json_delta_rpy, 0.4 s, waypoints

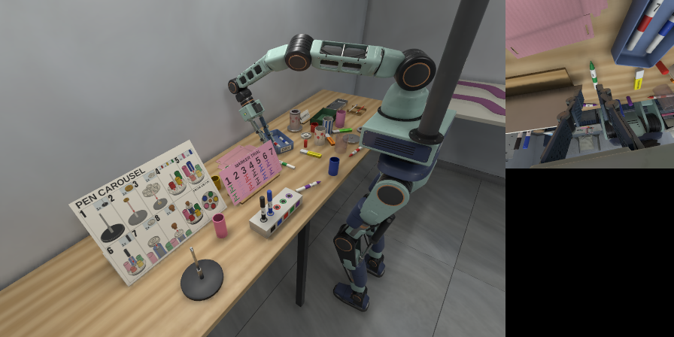R 506 164 877, -59 3 -81, 3 -100 -5, 28. Base. Camera -157 963 1491, 56 -57 -60, -75 -65 -8

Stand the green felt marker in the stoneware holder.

{"arm": {"position": {"x": -15.1, "y": -17.8, "z": -35.4}, "rotation": {"roll": -3.5, "pitch": 2.7, "yaw": -4.3}}, "base": {"forward": 0.1, "left": -0.1, "turn_left": 0.0}}
